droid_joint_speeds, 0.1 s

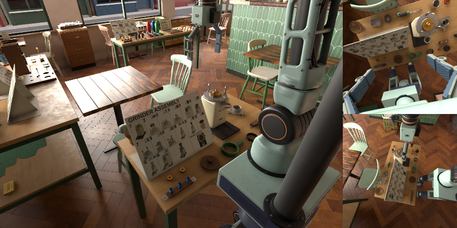R joints 7 3 -3 95 0 82 -10, 427 -67 483, 0 0 -100, 0 -100 0, 138. Torso joints 422. Base. Camera -135 485 734, 68 -46 -57, -58 -82 -3

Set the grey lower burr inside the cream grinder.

[-0.04, 0.33, 0.04, -0.25, 0.01, -0.07, -0.02, 0.29, 0.000, 0.000, 0.000, 0.00]
